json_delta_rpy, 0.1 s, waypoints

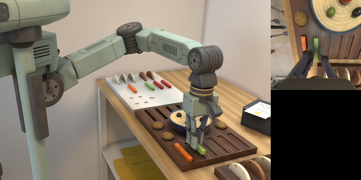R 433 -432 60, 0 1 -100, 85 -52 0, 13. Base. Camera -270 -729 517, 74 55 -38, 60 -80 2

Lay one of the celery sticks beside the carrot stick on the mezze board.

{"arm": {"position": {"x": 0.2, "y": 0.4, "z": -2.3}, "rotation": {"roll": -0.3, "pitch": 0.0, "yaw": -0.2}, "grip": 0.10}, "base": {"forward": -0.2, "left": 0.0, "turn_left": 0.0}}
